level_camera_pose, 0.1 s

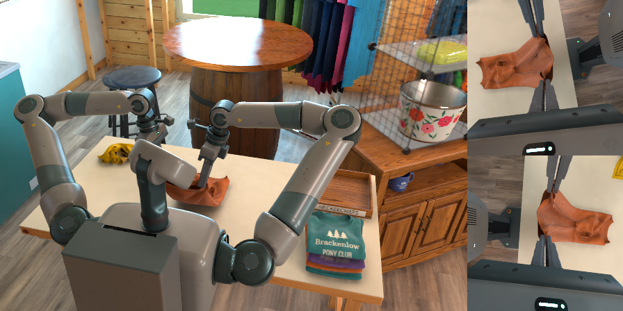R -81 837 1108, -25 97 0, 28 7 96, 4. L -212 839 1147, 22 97 -13, -28 -7 -96, 4. Base. Camera 1045, 1 55 83, 100 -2 0
R480709527475597500528507596004 L447710537522597487472493404004 B500500500

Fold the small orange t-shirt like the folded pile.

R481709530474597498528509595004 L448710540521597485472491404000
